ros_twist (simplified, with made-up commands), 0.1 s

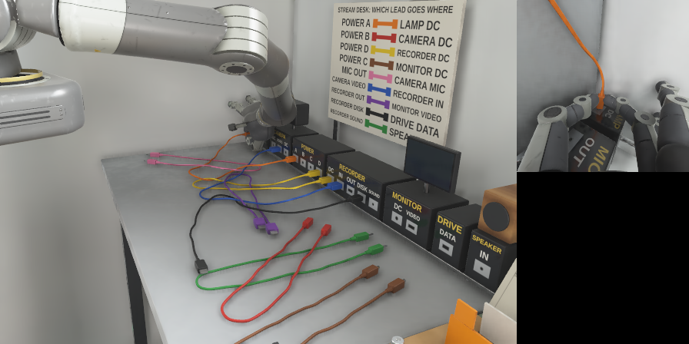R 769 231 907, 32 82 -47, 9 47 88, 6, tips 0 -19 174, 30 98 176, 0 11 177, -30 107 171. Base. Camera -112 -824 1267, 62 71 -34, 75 -66 0

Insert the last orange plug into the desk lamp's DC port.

twist: {linear: {x: 0.000, y: 0.000, z: 0.000}, angular: {x: 0.01, y: -0.12, z: -0.09}}
gripper: {position: 0.000}
thumb: {thumb_x: 0.000, thumb_y: 0.000, thumb_z: 0.000}
index: {index_x: 0.000, index_y: 0.000, index_z: 0.000}
middle: {middle_x: 0.000, middle_y: 0.000, middle_z: 0.000}
ring: {ring_x: 0.000, ring_y: 0.000, ring_z: 0.000}
cmd_vel: {linear: {x: 0.000, y: 0.000}, angular: {z: 0.00}}
